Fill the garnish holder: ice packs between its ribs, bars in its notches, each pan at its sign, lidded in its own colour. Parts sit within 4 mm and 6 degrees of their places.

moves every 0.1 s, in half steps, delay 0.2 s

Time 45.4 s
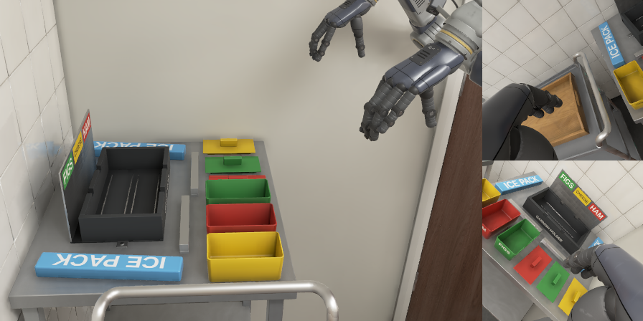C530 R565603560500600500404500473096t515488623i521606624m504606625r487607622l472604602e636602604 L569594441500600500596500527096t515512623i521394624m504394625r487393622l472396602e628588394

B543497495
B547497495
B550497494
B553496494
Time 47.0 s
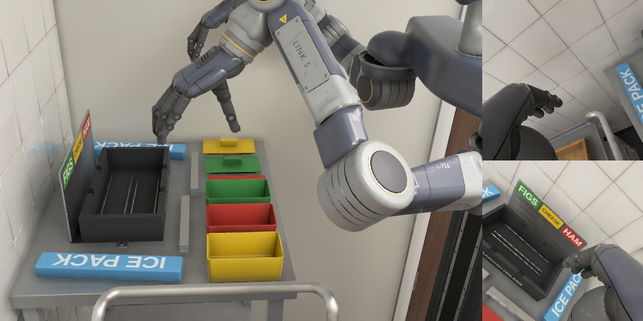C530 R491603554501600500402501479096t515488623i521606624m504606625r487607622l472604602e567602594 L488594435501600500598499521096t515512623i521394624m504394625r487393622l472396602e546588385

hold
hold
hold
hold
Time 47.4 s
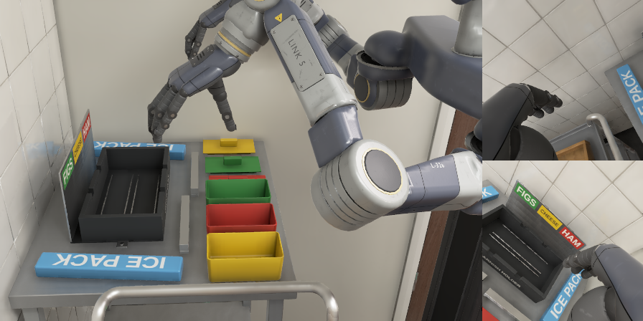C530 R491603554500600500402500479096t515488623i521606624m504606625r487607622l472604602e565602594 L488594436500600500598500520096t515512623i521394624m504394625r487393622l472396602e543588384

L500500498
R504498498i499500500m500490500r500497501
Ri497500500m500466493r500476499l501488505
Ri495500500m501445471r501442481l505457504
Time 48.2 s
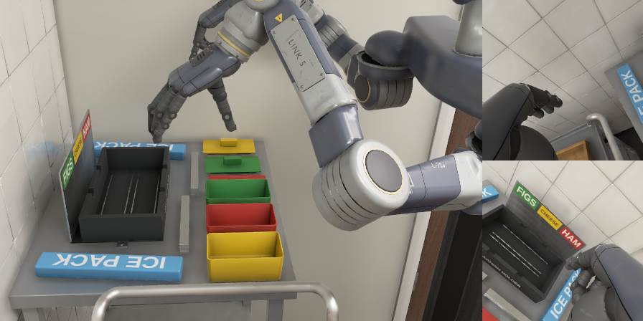C530 R491603554500600500402500479073t515488623i516605624m505547590r489543590l477547595e565602594 L488594435500600500598500521096t515512623i521394624m504394625r487393622l472396602e543588384

Rm501499495l500502493
Rr500500498l500501496
R500500500500502500500t500505502i500489502r500501496l500501497
R494506504500506500500t500512502i500483502
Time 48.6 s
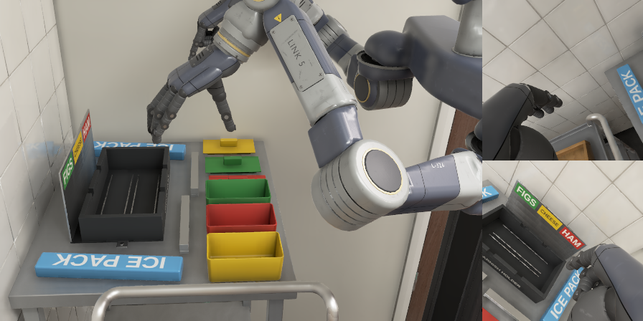C530 R491603554500600500402500479072t515488623i515605624m506543576r490540570l479539562e565602594 L488594435500600500598500521096t515512623i521394624m504394625r487393622l472396602e543588384

R486516507498514500500t500511501i500485501
R475528514496524498500t500512500i500489500r500500499
R467536520496530498500t500510500i500496500
R460540524496532498500i500499500
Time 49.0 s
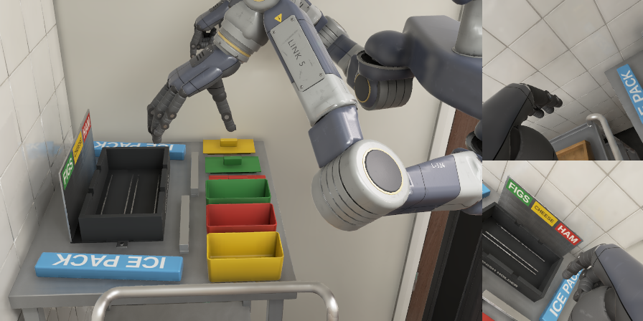C530 R488606555501600498401501487052t515499625i515588626m507543574r490541567l479539560e564602594 L488594435500600500598500521096t515512623i521394624m504394625r487393622l472396602e543588384

R458544525494536498500t500508500i501490499m500500499r500500499l500500499
R458544523494536500500t500502500i500498500m499500500r500499500e490508497
R460542524494536500500t500502500
R462542524494536500500
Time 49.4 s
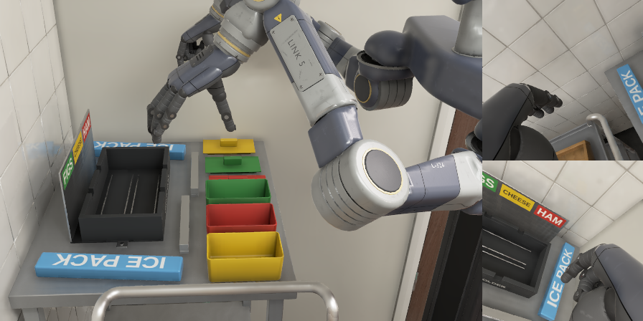C530 R478616561503600493401503513037t515510625i516580625m507543574r490540566l478539559e562605593 L487594435500600500598500521096t515512623i521394624m504394625r487393622l472396602e543588384

R460544524494536502500
R460544524496536502500r500501500
R460544524496536500500m501500500
R460544524494536502500
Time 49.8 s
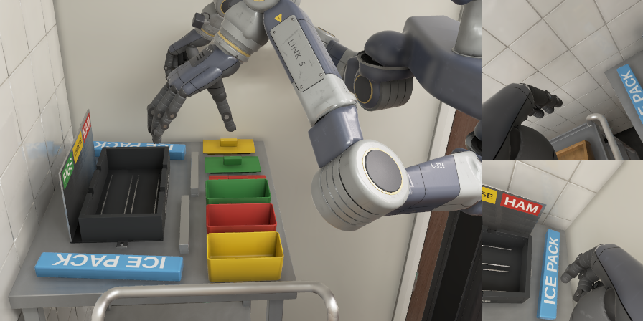C530 R469626566500599488409505540038t515510625i515583626m506543574r490540566l478539559e558608592 L488594435500600500598500521096t515512623i521394624m504394625r487393622l472396602e543588384

R460544524494534502500e477514488
R463544522494534502500e473510486
R463544522496536504500e471512484
R462544524496536504500
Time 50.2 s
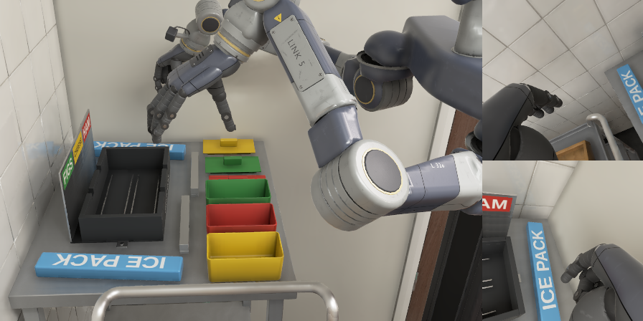C530 R459637572497599484423508563038t515510625i515583626m507543574r490540566l478539559e553611590 L487594435500600500598500520096t515512623i521394624m504394625r487393622l472396602e543588384

R463544522496536504500
R463544522496536504500
R463544522496536504500
R463546522496536506500
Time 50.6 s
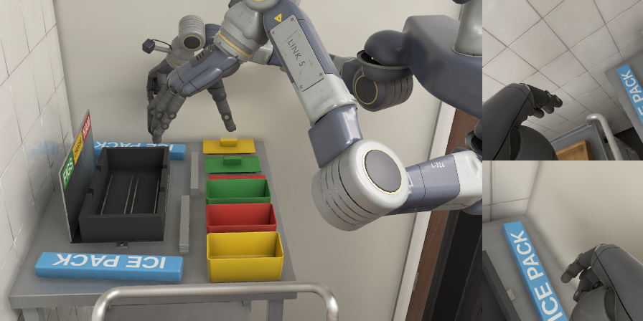C530 R450647577490598482443509582038t515510625i515583626m507543574r490540566l478539559e546614586 L488594435500600500598500520096t515512623i521394624m504394625r487393622l472396602e543588384

R465546520496536506500
R465546520496536506500
R465546520498534506500e458508461
R467548520498534506500e457504457
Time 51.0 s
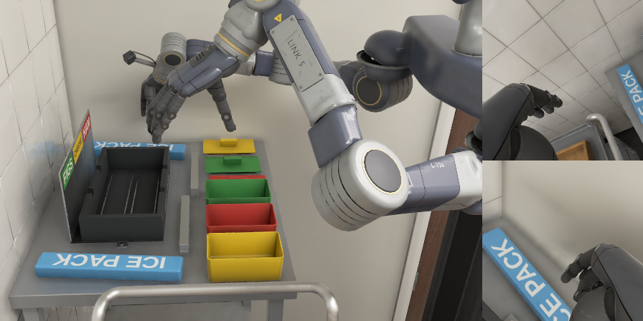C530 R440658582481597482467511594038t515510625i515583626m507543574r490540566l478539559e538618579 L487594435500600500598500521096t515512623i521394624m504394625r487393622l472396602e543588384

R469546518498536506500
R473544514498532506500
R481540511498526504500
R492532505500516502500
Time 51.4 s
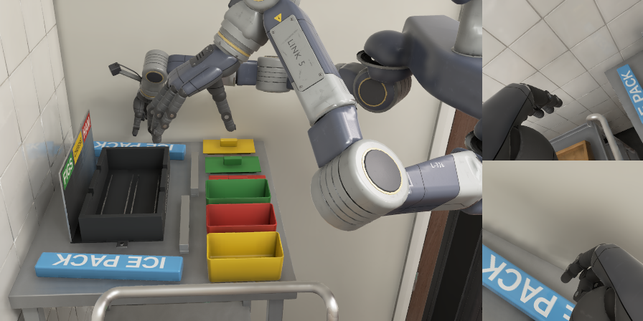C530 R432669587473595485493513599038t515510625i515583626m507543574r490540566l478539559e529620570 L487594435500600500598500521096t515512623i521394624m504394625r487393622l472396602e543588384

R500522500502508502500
R504510498
hold
hold
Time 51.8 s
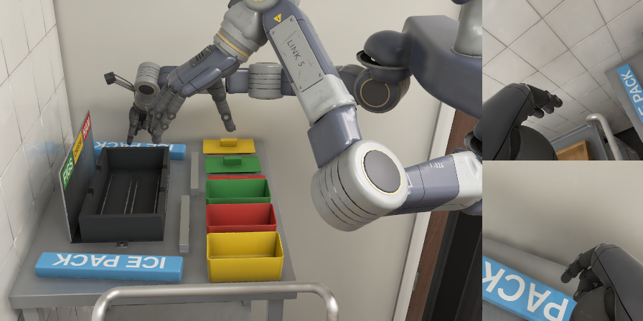C530 R430676588470595488504514599038t515510625i515583626m507543574r490540566l478539559e524621563 L487594435500600500598500521096t515512623i521394624m504394625r487393622l472396602e543588384

hold
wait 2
R506496498
R506494496
hold
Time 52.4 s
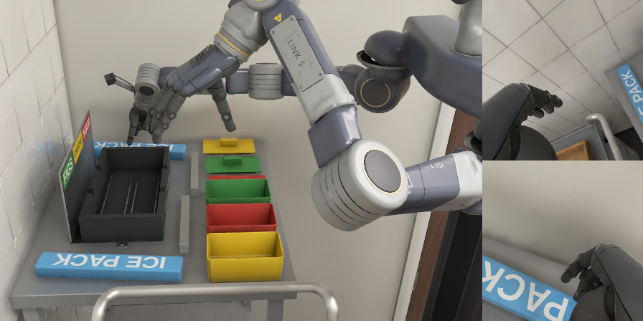C530 R430676588470595488503513599038t515510625i515583626m507543574r490540566l478539559e524622563 L487594435500600500598500521096t515512623i521394624m504394625r487393622l472396602e543588384

R504496496
hold
hold
R504508498
R504520498
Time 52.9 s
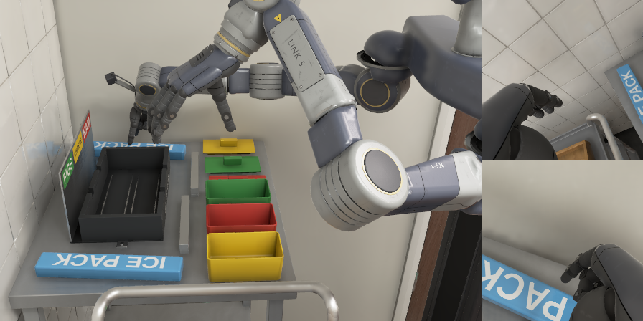C530 R430676588470595488504513599038t515510625i515583626m507543574r490540566l478539559e524622563 L487594435500600500598500521096t515512623i521394624m504394625r487393622l472396602e543588384

R504528498498500500500
R504530498
R502524498
R502516498
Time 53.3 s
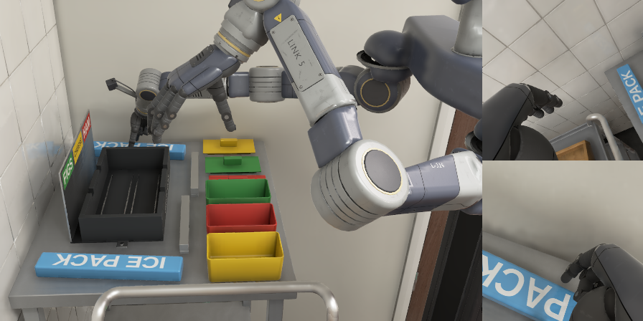C530 R430681588470595487504514599038t515510625i515583626m507543574r490540566l478539559e524624562 L488594435500600500598500521096t515512623i521394624m504394625r487393622l472396602e543588384

hold
R504500498
hold
hold
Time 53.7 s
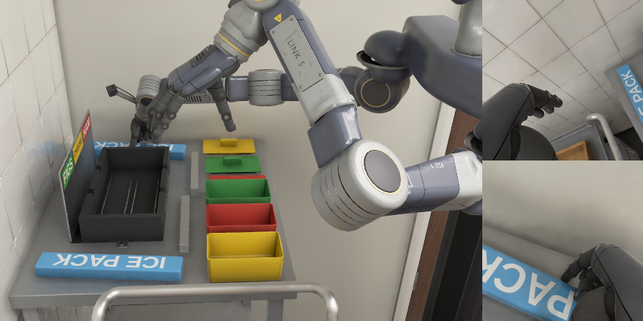C530 R430684588470595487504514599038t515510625i515583626m507543574r490540566l478539559e524625561 L488594435500600500598500521096t515512623i521394624m504394625r487393622l472396602e543588384

Rt500503500i500495500
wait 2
Rt500503500i500499500
Rt500503500
Rt500504500
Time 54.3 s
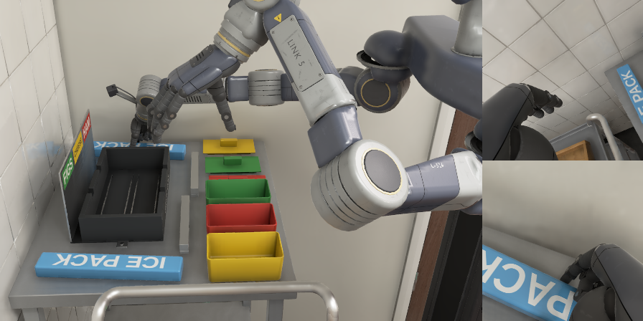C530 R430684588470595487504514599033t515513625i515580626m507543574r490540566l478539559e524625561 L487594435500600500598500521096t515512623i521394624m504394625r487393622l472396602e543588384

Rt500504500
Rt500504500
Rt500510498i501488498m500500499r500500499
Rt501522495i502475495m500500497r500500497l501500497
Rt503532491i504466491
Ri504468491m500500497r500500497
R504488498t503533490i504467490m500500497r500500497l501500498
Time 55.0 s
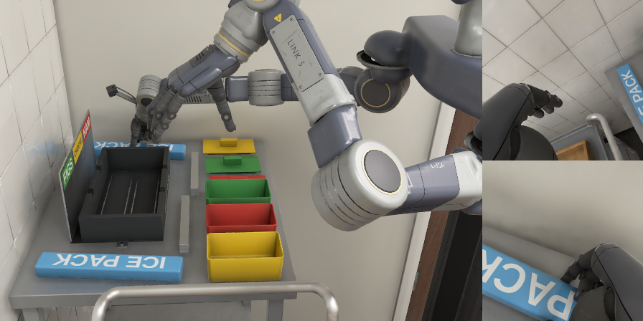C530 R430685588470595487504514599028t515518624i515578625m507543572r490540564l479539557e524625561 L487594435500600500598500521096t515512623i521394624m504394625r487393622l472396602e543588384

R504474498500500502500m500500497l500500498
R512456501500498502500m500500497r500500497l500500498
R530444506500496500500i504466490m500500497r500500497l500500498e529482544
R544432507500488500500
